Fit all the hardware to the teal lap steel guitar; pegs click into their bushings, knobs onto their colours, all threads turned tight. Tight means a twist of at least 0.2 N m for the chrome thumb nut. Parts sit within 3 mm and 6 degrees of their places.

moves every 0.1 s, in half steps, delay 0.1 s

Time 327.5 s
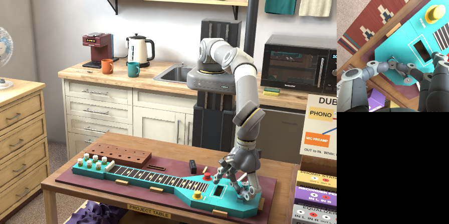C520 R567683548500600500471501596017t500477658i530606671m500518660r470614666e573595642

R501504488500598500500
R501504488500592500500
R501504488500556500500
R501504488500518500500
hold
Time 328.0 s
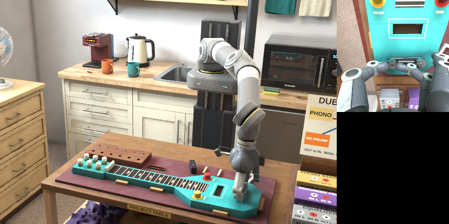C520 R568683548500600499542501591017t500478658i530606671m500518660r470614666e575597642

hold
R500504491500500500500
hold
hold
hold
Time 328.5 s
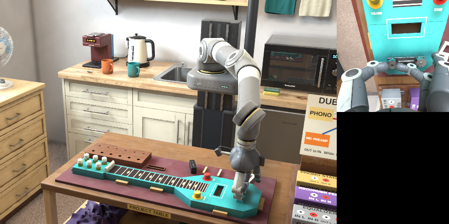C520 R568683548500600499543501590017t500478658i530606671m500518660r470614666e575596642

R498504492500500500500
hold
hold
hold
R499504489500496500500t500502499m500497499
R500504487502486499500t500501500m500499500
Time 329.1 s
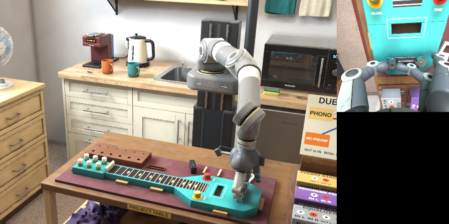C520 R568683548500600499542501591017t500477658i530606671m500518660r470614666e575596642

R500504487502466499500t500499500m500501500
R498504487501444502500t500497500m500502500
R497506490501420502500m500502499
R497504490500406500500
R497504490500402500500m500501500
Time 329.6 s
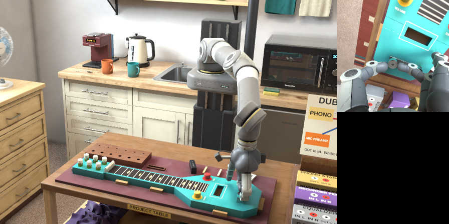C520 R568683547500600500483500599022t500475658i530606671m500521660r470614666e573597641

R499504489500400500500i500503498m500502500r500502499
R500504491500400500500i500511493r500506495
R500504491500400500500i500514490m500501500r500506495
R497504490500398500500i500512491
R499502489501400502500t500501500i500508494r500505496
